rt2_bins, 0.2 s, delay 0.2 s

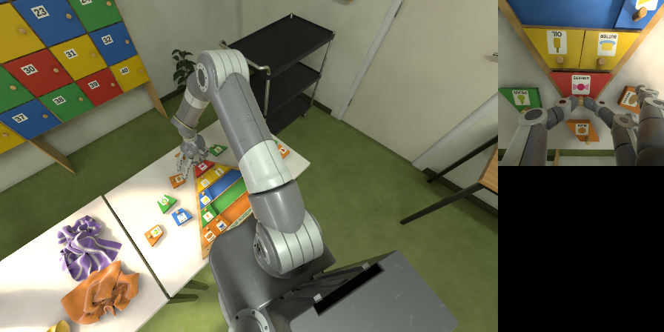R 632 92 62, -1 2 -100, -28 96 2, 6, tips 0 -17 175, 30 102 173, 0 13 177, -30 96 176. Base. Camera 1 126 945, 47 -24 -85, -45 -89 0

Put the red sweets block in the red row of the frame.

0 127 128 126 124 128 126 255 128 128 128 128 126 128 128 128 128 128 128 128 128 128 128
